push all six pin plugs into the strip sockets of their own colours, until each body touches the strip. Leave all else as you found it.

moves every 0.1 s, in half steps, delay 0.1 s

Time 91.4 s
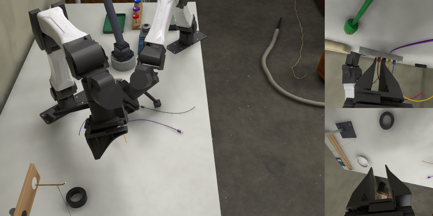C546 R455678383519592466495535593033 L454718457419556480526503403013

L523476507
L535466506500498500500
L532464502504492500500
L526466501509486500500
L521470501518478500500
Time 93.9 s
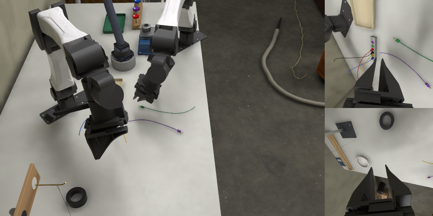C546 R455678383519592466495535593033 L472706464444581482583556493013

L512504508532470498500
L510506507532470498500
L510506507531470499500
L510508507532468498500
L510508507532468498500
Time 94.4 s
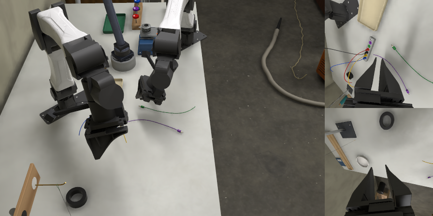C546 R455678383519592466495535593033 L474706466448585491581553527013

L509510504530470497500
L509510504530470497500
L508510506531470499500
L507510508533468500500
L508512506533468500500
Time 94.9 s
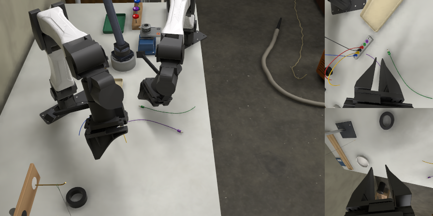C546 R455678383519592466495535593033 L476708468450587500571541558013

L506512505531470499500
L505516507532470498500
L505518509534470499500
L505520509534470499500
L505522507533470500500
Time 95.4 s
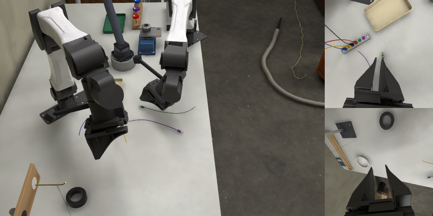C546 R455678383519592466495535593033 L477712470450586510554522581013

L506522505531468499500
L505524504531470499500
L502526505529474499500
L501528503525478499500
L501524503516484499500
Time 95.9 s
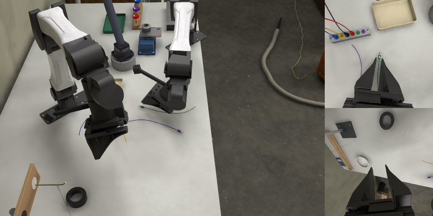C546 R455678383519592466495535593033 L478716470448583518535502594013

L501518503509490500500
hold
hold
hold
L497512501503498504507
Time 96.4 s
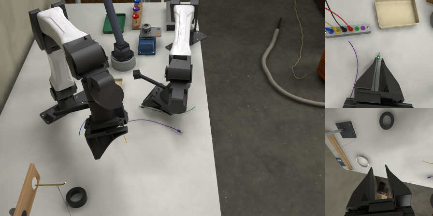C546 R455678383519592466495535593033 L478718471448583519532498595013

L491520505504498506500
L496524505
L499520502502498505500
L500516500
L497514501
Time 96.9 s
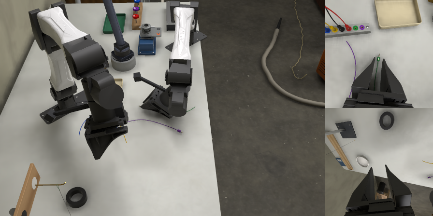C546 R455678383519592466495535593033 L477722471445581519531499595020

L499514502
L499512502
hold
L502508501
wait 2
L502508501502498501489
hold
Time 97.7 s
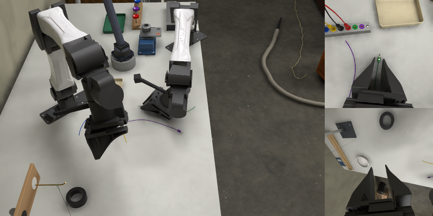C546 R455678383519592466495535593033 L476723471445581519531499595020

L500510504503500499500
hold
hold
hold
hold
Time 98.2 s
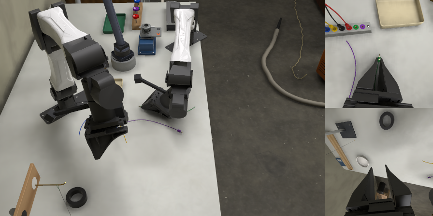C546 R455678383519592466495535593033 L476723471444581519531499595009

L503510504503500499491
hold
L500508504
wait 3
L499492502493508497500
L498474499484516497500
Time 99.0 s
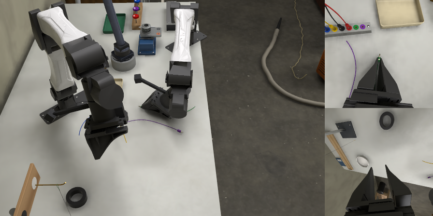C546 R455678383519592466495535593033 L476723471444581519531499595006

L498462495474522499500
L495458491466526501500
L495458491464530501500
L495460491464530501500
L495464493464530501500
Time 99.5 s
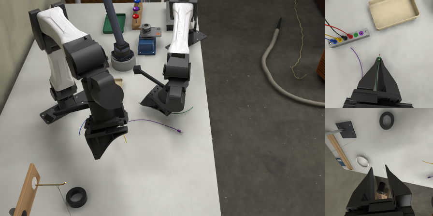C546 R455678383519592466495535593033 L476716470447584512549518585006

L495468496464530501500
L495474496467530500500
L496480498469530501500
L495482497469530501500
L494480495466530501500
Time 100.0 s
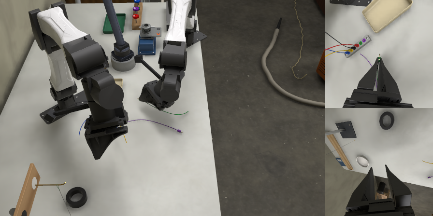C546 R455678383519592466495535593033 L475711469448585502566539564006

L494480495464530501500
L493484497466530501500
L493484497466530501500
L491486496466530501500
L491486496466530501500
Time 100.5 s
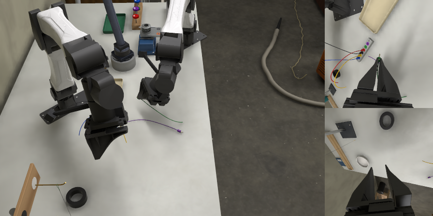C546 R455678383519592466495535593033 L473708468446584492578553534006

L491486496466530501500
L491486496466530501500
L488488497466530501500
L488490497467530504500
L489490495467530504500
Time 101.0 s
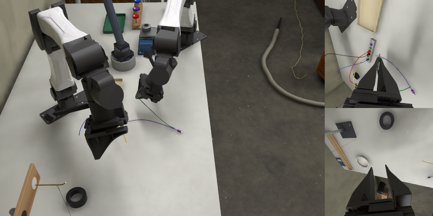C546 R455678383519592466495535593033 L471706467443580483581558500006

L491490496466530501500
L489490495466530501500
L487492496466530501500
L485494495465530503500
L486494498465532503500
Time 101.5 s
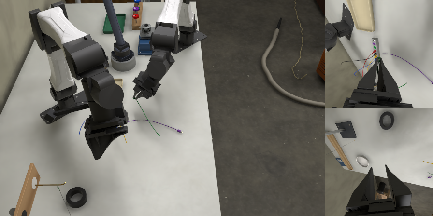C546 R455678383519592466495535593033 L469705465437574477577554466006

L486496498466532501500
L486498498466530501500
L484498497468530502500
L484498497467530504500
L482500496465530503500
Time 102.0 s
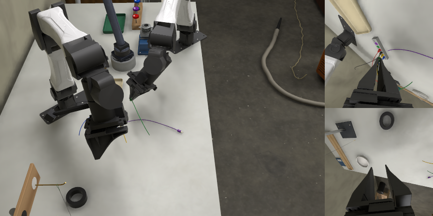C546 R455678383519592466495535593033 L466706464430567475564543436006

L479502497466530501500
L478504496466530501500
L475512497468530502500
L475522497470530503500
L470522497468532502500
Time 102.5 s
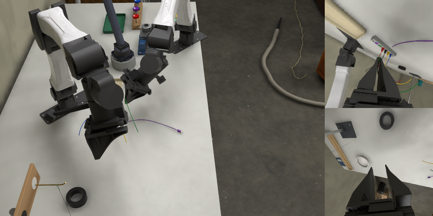C546 R455678383519592466495535593033 L462708463424560475548526416006

L469522496469530501500
L470526497473526500500
L472526498479522501500
L478522496487514500500
L481516493491508500500
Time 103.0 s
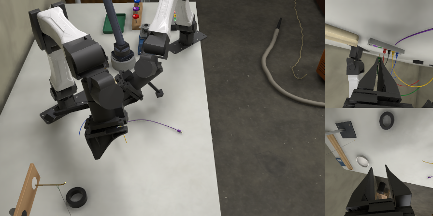C546 R455678383519592466495535593033 L455712462418554479527503404006

L487510496
hold
hold
hold
hold
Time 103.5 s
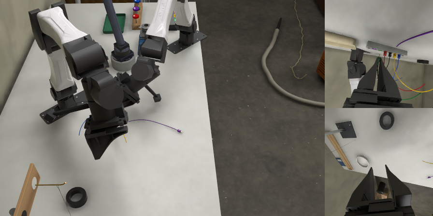C546 R455678383519592466495535593033 L454714461418553479525501403006

hold
L498506499500500500500
L497512501502502501500
L494516504
L494516504502502501500
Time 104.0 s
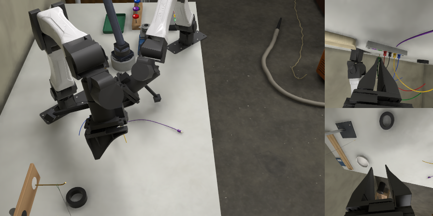C546 R455678383519592466495535593033 L454715461418553480525502403006

L500512500502500501500
L498514504503500499500
L502530514509500495500
L515546520515496492500
L519562529521496488500
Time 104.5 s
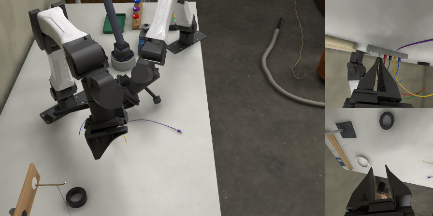C546 R455678383519592466495535593033 L454716461418554480525503403006

L523578540526496483500
L529592547530494479500
L537608553534492474500
L546622562540490472500
L550638571544490468500
L555656584550490464500
L566670594557488459500
L567680601561488456500
L571682601
L564666588554488462500
L550646575547490467500
L541628562541492471500
L535608548531492477500
L524582534523494484500
L515556520514496489500
L504530506504500495500
L498508495497500501500
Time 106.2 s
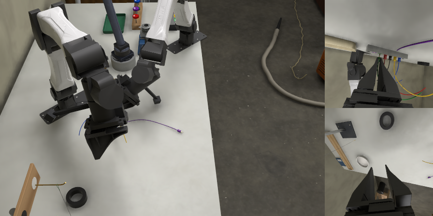C546 R455678383519592466495535593033 L453716462417553480525503403006

L497512496
L499524506504500495500
hold
hold
hold
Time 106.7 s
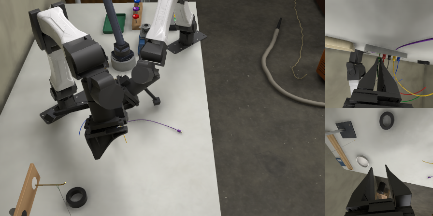C546 R455678383519592466495535593033 L453716461417552479524501403006

L499498502500500500500
L496480498495500502500
L496476500
L502478501498498499500
hold
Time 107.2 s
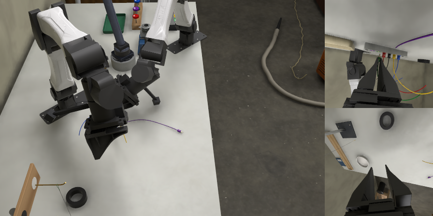C546 R455678383519592466495535593033 L453714460417551479525499403006

hold
hold
hold
L498490499
L503500504501498498500
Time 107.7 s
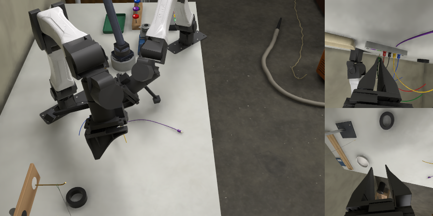C546 R455678383519592466495535593033 L453714461417552479525500403006

L505510509506498496500
L504510511506498496500
L501510507
L498508504504500497500
L502512505
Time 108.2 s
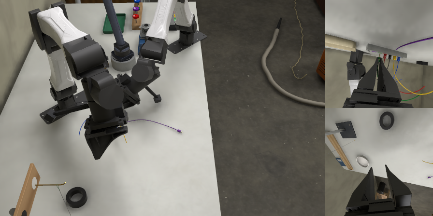C546 R455678383519592466495535593033 L454716462418554479526502403006

L507528512510498494500
L512546521516496490500
L518558527519496487500
L522570533523496484500
L521572535525496485500
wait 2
L520564527531496486500
L522558519536496489500
L522564524536496486500
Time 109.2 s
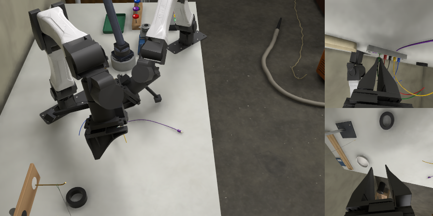C546 R455678383519592466495535593033 L455717462419555482526507404006

L526574530530496483500
L532590540527494480500
L537604547532492475500
L545618555535492473500
L553634561540490468500
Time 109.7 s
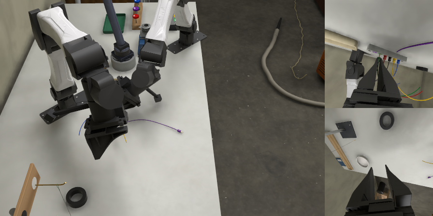C546 R455678383519592466495535593033 L455717462419556485526512404006

L558650574546490464500
L567664583550488460500
L570672589554488457500
L571674592555488455500
L563660581549490459500
L555640566541490466500
L548622552535490473500
L535602543529494476500
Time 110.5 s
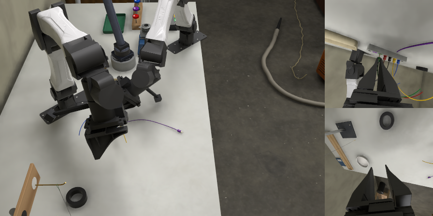C546 R455678383519592466495535593033 L455717462418556485526512404006

L525576532520496481500
L516550517512496488500
L509526504504498495500
L501506494498500499500
L498510499
L506520501504498497500
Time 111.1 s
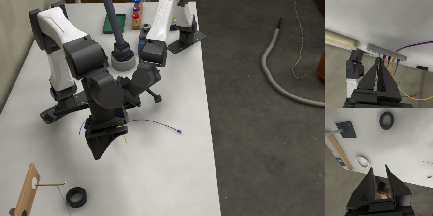C546 R455678383519592466495535593033 L455716461417554485525511404006

hold
L502518505504500495500
hold
hold
L514536513509496500500
L517554524513494504500
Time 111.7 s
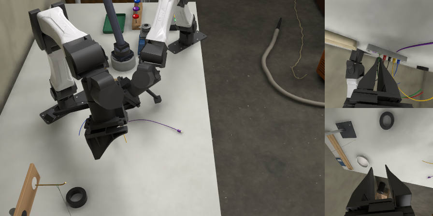C546 R455678383519592466495535593033 L454716461417554485525511404006

L518564531518494500500
L521574535521494488500
L528586538525492476500
L536600546529492472500
L543616554535490468500
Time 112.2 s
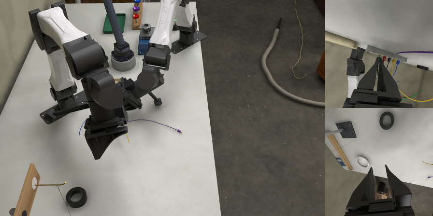C546 R455678383519592466495535593033 L454717461414548485524513404006

L549630564540488464500
L554642572540488457500
L560652578541488451500
L559652580544490446500
L560650578546490442500
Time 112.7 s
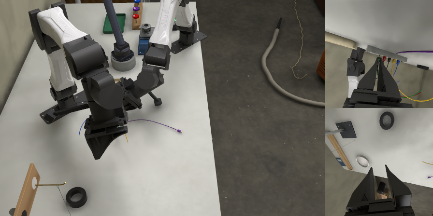C546 R455678383519592466495535593033 L454718462414550485524512404006

L560646573550490442500
L560642569553492445500
L560638569553492445500
L558638568548492446500
L558638568546490455500
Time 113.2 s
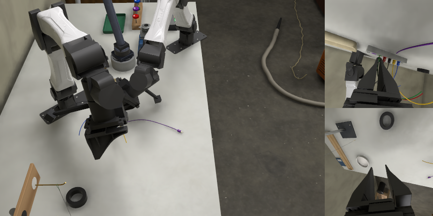C546 R455678383519592466495535593033 L454718462421561489524513404006

L559640566545488466500
L558642568544486472500
L555644571543486474500
L556646573541486471500
L556650578539488465500
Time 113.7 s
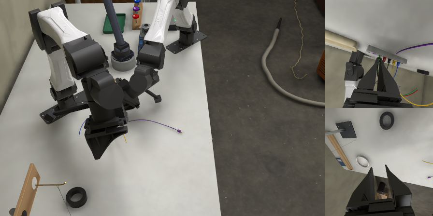C546 R455678383519592466495535593033 L455718461419557488525515404006

L561660585544488459500
L571666587550486455500
L562652579549486459500
L548632567541488466500
L544614552534490472500
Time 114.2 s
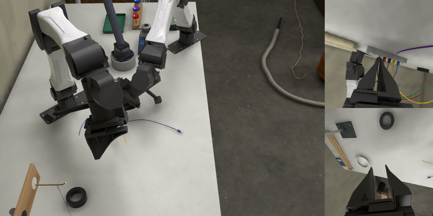C546 R455678383519592466495535593033 L454718462418556487524512404006

L534594541526492477500
L519570529521494484500
L513544515511496490500
L503516504504498497500
L495496496497500501500
L495500497
L498508499501498498500
L497510501
L500508500
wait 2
L513536515511496490500
L525560527519492483500
L528576538526492479500
L537590544530490474500
L538604554534490472500
L551620560539488465500
L559644575548488456500
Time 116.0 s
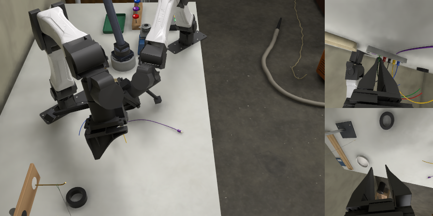C546 R455678383519592466495535593033 L454718462418556486525512404006

L571664587555488446500
L574668586557486450500
L575668585557484459500
L571670592553484463500
L573674597550486464500
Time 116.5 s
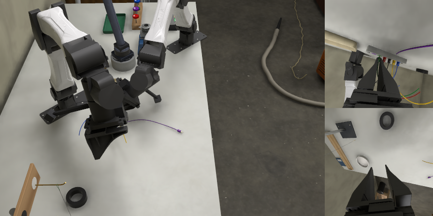C546 R455678383519592466495535593033 L455719462419558487526515405006

L573674602548488454500
L575672603552488447500
L578670597556486447500
L579670593560486449500
L582674601565486447500
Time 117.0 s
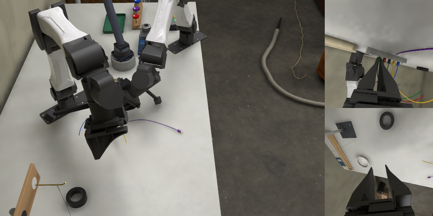C546 R455678383519592466495535593033 L455719462419556485525511404006

L583680609566484445500
L573664597558486453500
L565642578549486459500
L549620564541488466500
L544596548533490474500
L530572534524492483500
L513544524516496490500
L505516509506498496500
L499492497498498504500
L500496496
L497504501503500499500
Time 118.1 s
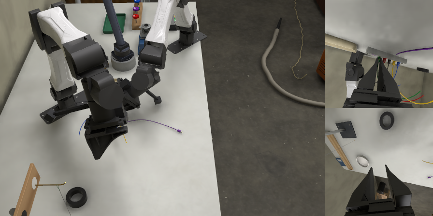C546 R455678383519592466495535593033 L454718461418555485525511404006

L498504504
L503504499503498499500
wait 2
L499504502503498499510
L500504500503498499506
hold
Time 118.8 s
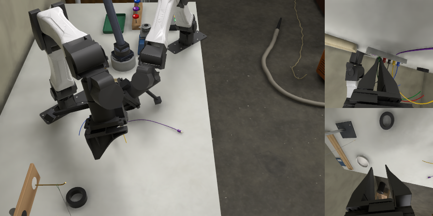C546 R455678383519592466495535593033 L454718461418555485525511404016

hold
L497502501495500496500
L497498501487498489500
L497494501485498486500
L499494502489500490500
